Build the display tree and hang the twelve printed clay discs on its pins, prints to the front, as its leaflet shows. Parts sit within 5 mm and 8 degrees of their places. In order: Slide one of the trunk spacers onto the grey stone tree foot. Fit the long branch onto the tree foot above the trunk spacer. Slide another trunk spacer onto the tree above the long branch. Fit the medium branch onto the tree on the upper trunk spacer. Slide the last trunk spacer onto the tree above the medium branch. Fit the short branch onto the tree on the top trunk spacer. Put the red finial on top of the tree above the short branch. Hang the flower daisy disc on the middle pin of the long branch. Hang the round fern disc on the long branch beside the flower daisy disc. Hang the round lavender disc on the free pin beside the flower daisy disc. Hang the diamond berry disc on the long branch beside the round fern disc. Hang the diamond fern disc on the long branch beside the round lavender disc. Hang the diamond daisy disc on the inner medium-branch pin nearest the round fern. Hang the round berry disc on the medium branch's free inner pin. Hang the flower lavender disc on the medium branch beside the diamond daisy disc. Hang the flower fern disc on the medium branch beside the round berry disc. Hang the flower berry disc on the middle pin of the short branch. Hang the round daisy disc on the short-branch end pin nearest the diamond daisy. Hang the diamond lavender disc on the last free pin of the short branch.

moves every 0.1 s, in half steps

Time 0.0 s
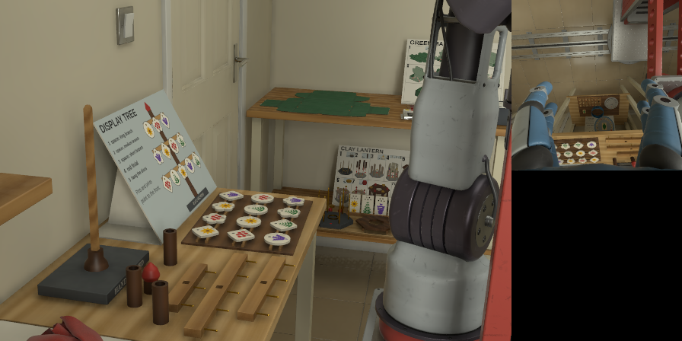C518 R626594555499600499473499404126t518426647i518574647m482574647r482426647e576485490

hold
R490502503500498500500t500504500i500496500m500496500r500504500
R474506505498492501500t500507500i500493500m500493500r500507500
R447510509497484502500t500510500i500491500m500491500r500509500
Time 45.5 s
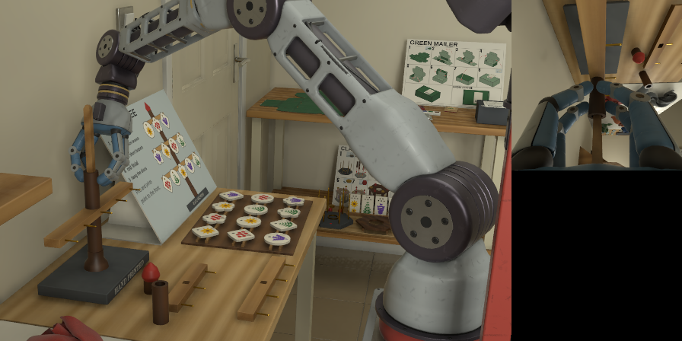C518 R426608559486588454596501473007t518486645i518509645m482519646r482481646e505523532

R500500500t500484502i500521503m500509500r500491500
Rt500487501m500510500r500490500
Ri500510500m500507500
Rm500503500r500497500
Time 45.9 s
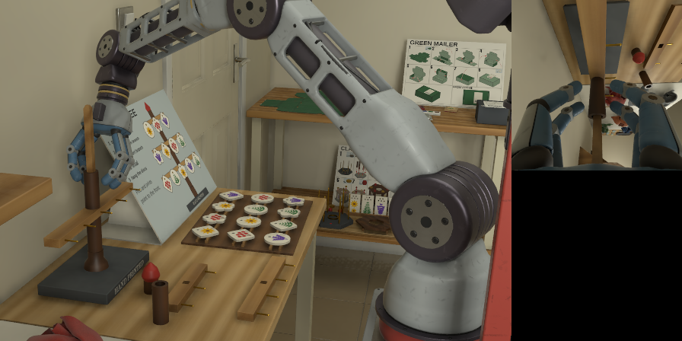C518 R426608559486588454596501473041t518471647i518528647m482529646r482471646e505523532

hold
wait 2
R505488516
R512476533
R531474542500504500500
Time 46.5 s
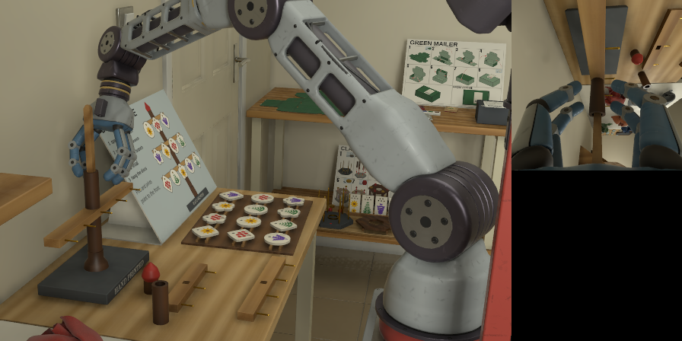C518 R427605562486588454596501473042t518471647i518529646m482529646r482471646e506523534

R549482536500506500500
R580500521500506500500
R600520503500504500500
R610532484
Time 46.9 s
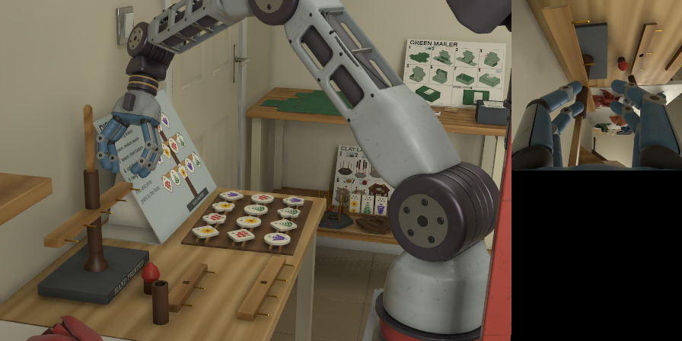C518 R441605567484588455595502469042t518471647i518529646m482529646r482471646e515516534

R609538472501500502500
R605540460503498500500
R602542457503498500500
R599544452504496499500
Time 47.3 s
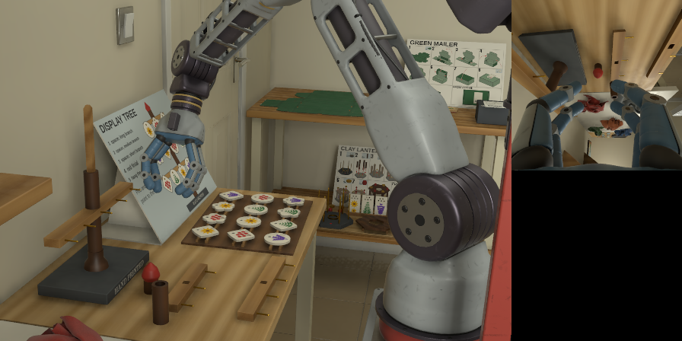C518 R462613560483588456595503470042t518471647i518529646m482529646r482471646e527506529

R599546452506496501500
R595548450507494500500
R596550454
R597552456506496498500
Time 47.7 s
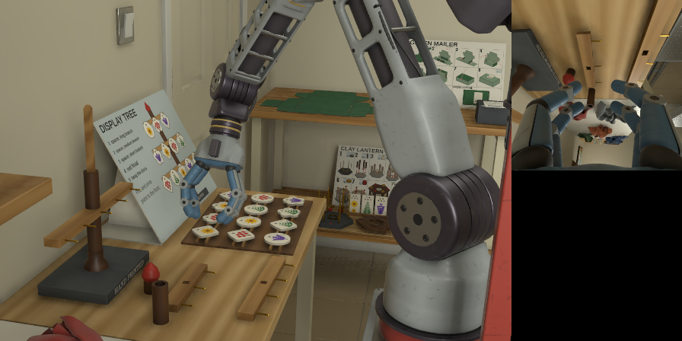C518 R482623550483589458596505472042t518471647i518529646m482529646r482471646e535500524

R596556459506496498500
R590560463504496495500
R581564472500500493500
R559556482495502494500
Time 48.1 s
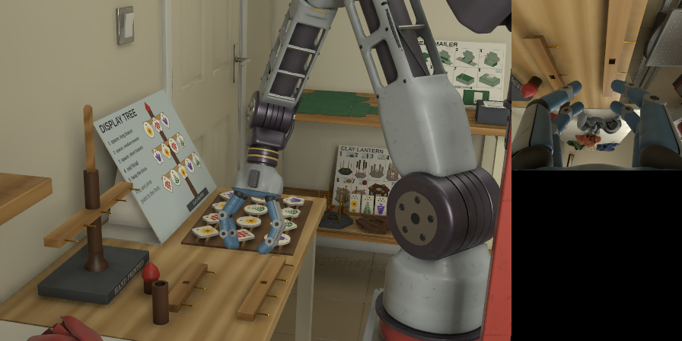C518 R501635543486591460596504474042t518471647i518529646m482529646r482471646e539499525

R534544489494502495500
R515526497
hold
R500500500500500497500
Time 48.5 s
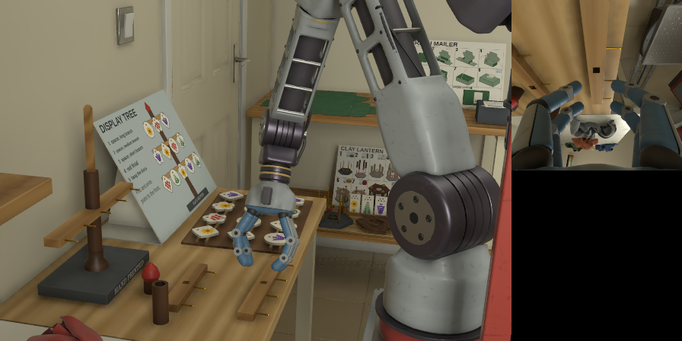C518 R506641541487590458596501473042t518471647i518529646m482529646r482471646e538501530

hold
hold
hold
R500512500t500501500i500499500m500499500r500501500
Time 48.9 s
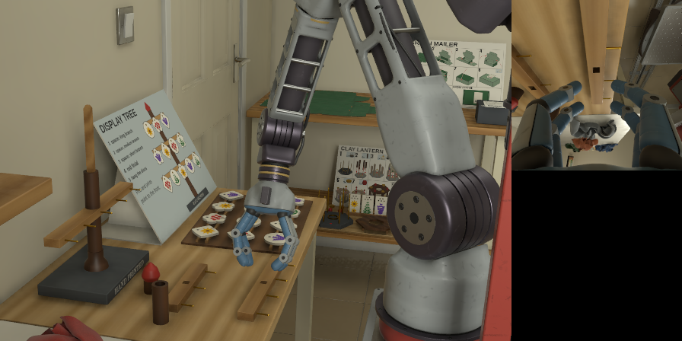C518 R506641541488590458596500473042t518471647i518529646m482529646r482471646e538501530

R499526498t500505499i500493499m500493499r500507499
R499538498t500501500i500499500m500499500r500501500
R499540498t500504499i500495499m500495499r500505499
R500538500t500512497i500483495m500483495r500517495
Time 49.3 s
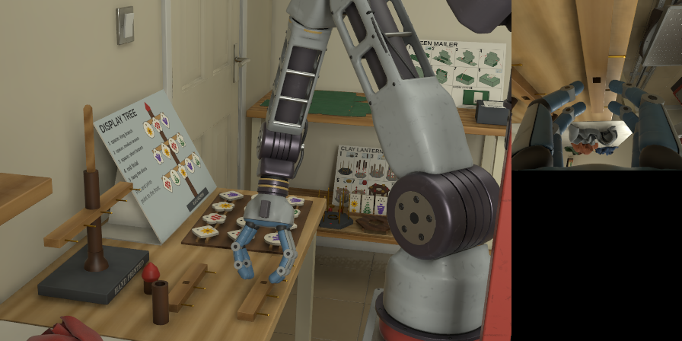C518 R505648541489590458596499473033t518475646i518524646m482524646r482476646e535505534

R499532498t500502501i500498501m500498501r500502501
R500518500501502502500t500501502i500499502m500499502r500500502
Rt500498501i500502501m500503502r500497502
Rt500511496i500484495m500485495r500515495
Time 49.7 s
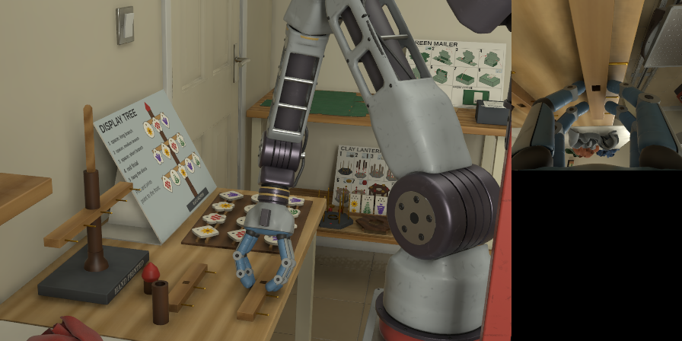C518 R505651541488590458596500472028t518477647i518522646m482519646r482480646e533508537

Rt500521491i500471486m500471486r500530486
R500500500t500527487i500463480m500466480r500534480
Rt500525489i500466482m500479488r500521488
Rt500525489i500466483m500480490r500519490
Rt500524490i500467484m500482491r500518491
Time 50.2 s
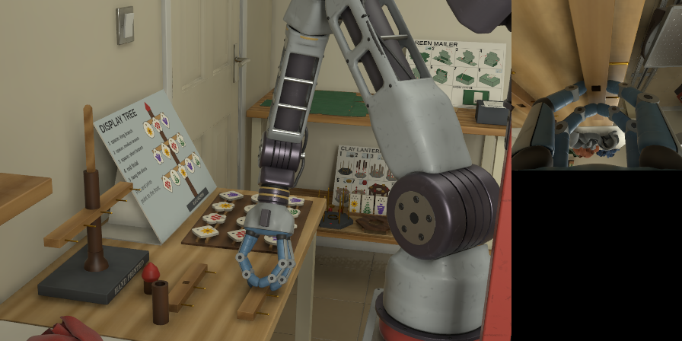C518 R505652541488590458596500472023t518480646i518519645m482505641r482495641e533508537

Rt500522491i500469486m500483492r500517492
R500490500t500520492i500471487m500485492r500515492
R500472500t500519492i500472488m500487493r500513493
R494452499501498502500t500518493i500474489m500489494r500512494
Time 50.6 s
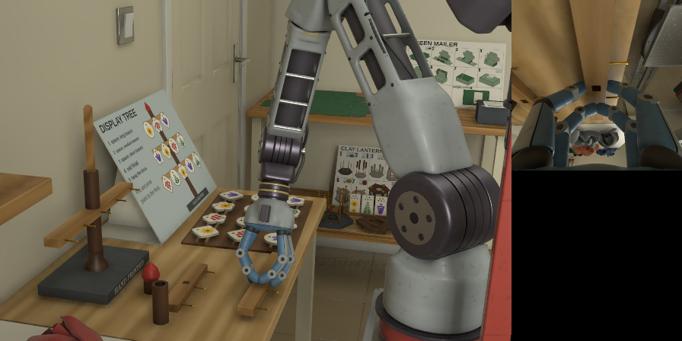C518 R505648541488590458596500472024t518480646i518520646m482505642r482495642e534506535

R486436501506498505500t500517494i500476490m500490495r500510495
R468424501508496507500t500516495i500477491r500509496
R451414501505498506500m500491496
R435412503501498504500t500515494i500478491m500492496r500508496
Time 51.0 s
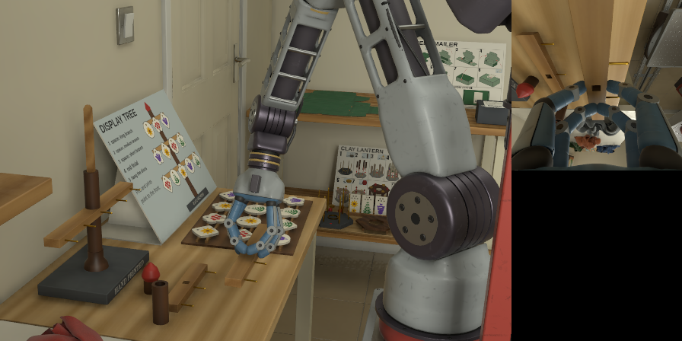C518 R498633541485591462596505474024t518480647i518520646m482506642r482494642e539498524

R432412506498498501500t500514495i500480493m500494497r500506497
R429412505497498500500t500512495i500482494m500496498r500505498
R429412505497498500500t500512496i500483495r500503499
R430412502t500511496i500484495m500497499
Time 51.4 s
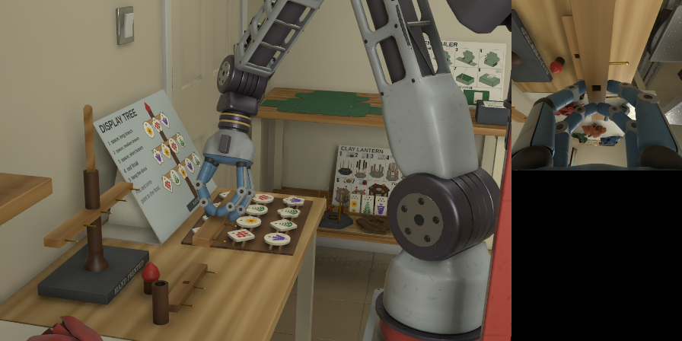C518 R483615542486591460597505476025t518480646i518520646m482506642r482494642e540494515

R431412504496498498500r500502499
R431410504t500510497i500485495m500498499
R429412505498500497500t500509497r500501499
R430412502499500496500i500486495m500499499
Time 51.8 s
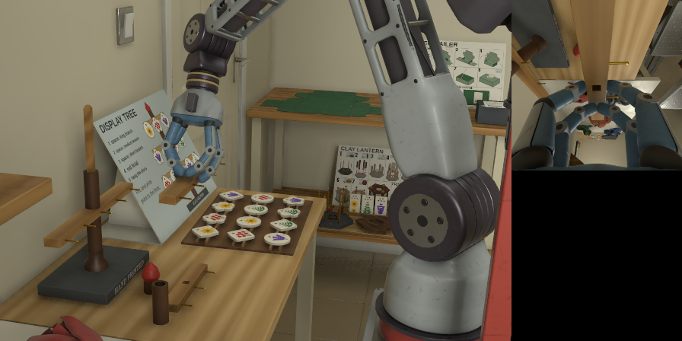C518 R469596543488590459597502476025t518479647i518520646m482507642r482493642e538494512

R428414504500500493500m500499500r500501500
R428414504500500493500
R425416506501500494500i500485494m500498499r500502499
R422420503502500493500
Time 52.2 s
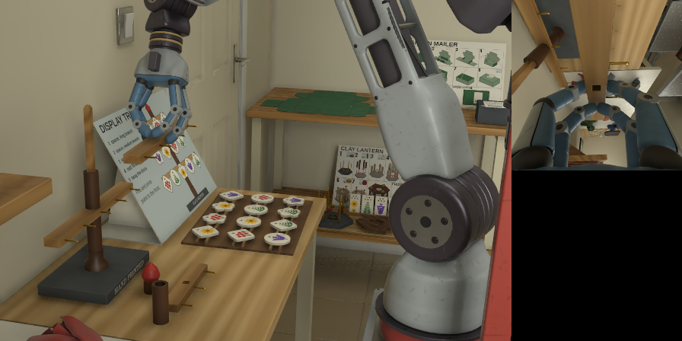C518 R454579544493591460597498476025t518479647i518520646m482507643r482493643e532496512

R420422502505502494500i500486495m500498499r500502499
R418426503506502495500
R419430505507502500500t500511496i500485495m500497499r500503499
R431442504505500504500
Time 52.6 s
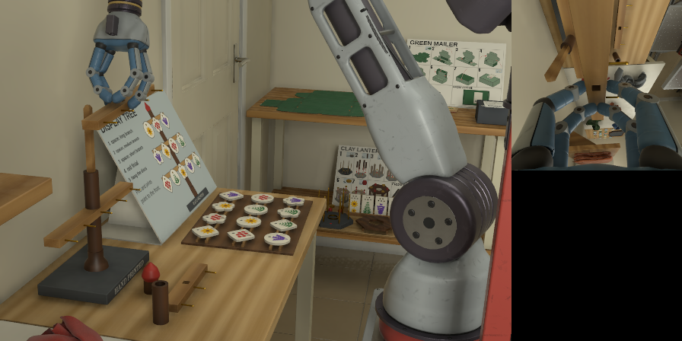C518 R438564545495593464597496475025t518479647i518520646m482507642r482493642e521502514

R452454503506498508500
R471472501505498506500
hold
hold
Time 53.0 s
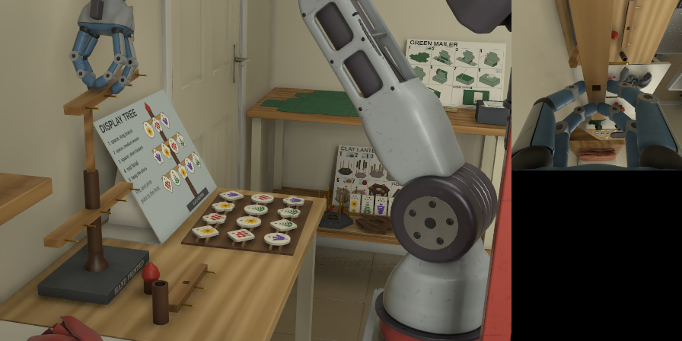C518 R433560545492594467597500476025t518479647i518520646m482507643r482493642e517504515

hold
hold
hold
hold
hold
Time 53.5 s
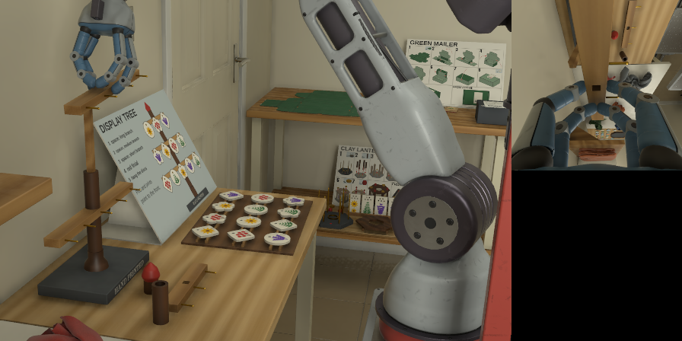C518 R433560545492594467597500476025t518479647i518520646m482507643r482493642e518504515

R484500509498500501500
R470500517
R459506525496500501500
R462508526491500502500
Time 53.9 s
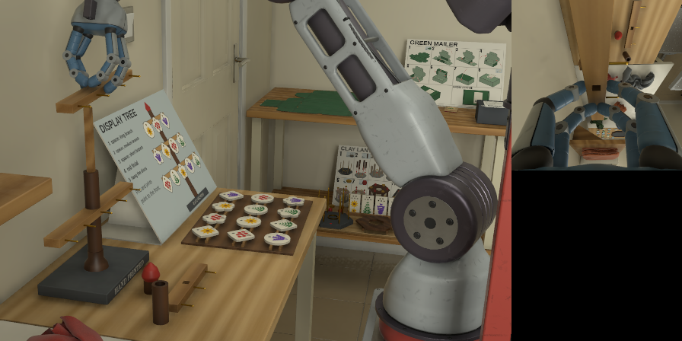C518 R428560548491593465597500476025t518479647i518520646m482507643r482493642e513509518

R471522521490500503500
R484530512490500503500
R492528503
R497526502
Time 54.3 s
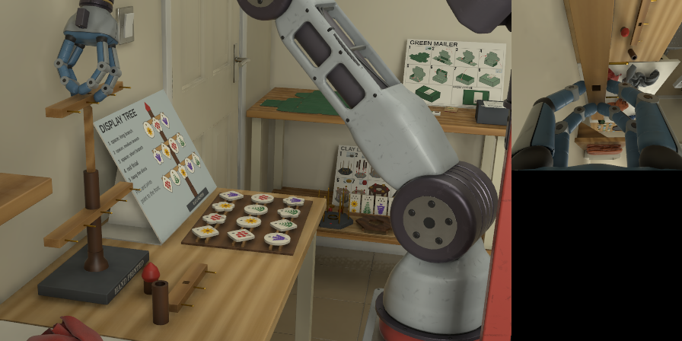C518 R424565551490591459597500476025t518479647i518520646m482507643r482493642e508515523

R502520499
R500522500
R500530500496500501500
R501542502490500503500
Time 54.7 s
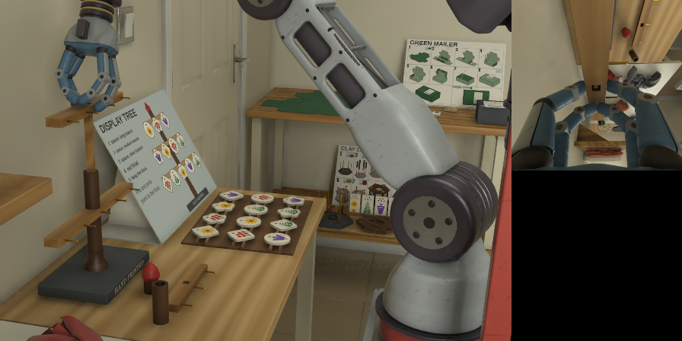C518 R424570551490590458597500476025t518479647i518520646m482507643r482493642e508515524

R501560504481502504500
R502572506473500507500
R502576509469500508500
R502570506472500509500
